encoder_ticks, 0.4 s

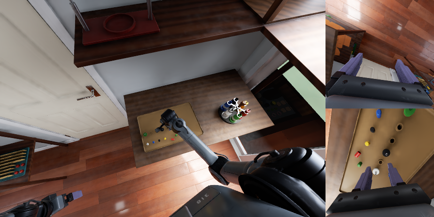R joints -5 1 -10 96 -3 -91 80, 398 -184 100, 0 0 -100, 93 38 0, 46. L joints 11 85 -35 119 -71 -16 119, 301 438 252, 0 0 -100, 0 100 0, 94. Torso joints 772. Base. Head -31 66. Camera 211 -31 943, 35 -22 -91, -52 -85 0
1992,2060,1939,3140,2014,1013,2961,46,2172,3011,1651,3407,1236,1864,3401,94,772,0,0,2048,1691,2794

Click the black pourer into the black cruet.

2046,2053,1888,3024,2013,1077,2960,46,2172,3011,1651,3407,1236,1864,3400,94,772,0,0,2048,1692,2794
